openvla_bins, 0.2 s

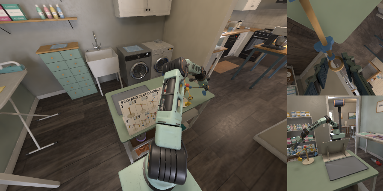R 572 -78 879, 65 34 68, 2 -90 43, 35. Base. Head -27 44. Camera 1589, 0 -72 -70

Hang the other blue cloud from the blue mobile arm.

125 128 128 128 128 128 39 128 128 128 128 128
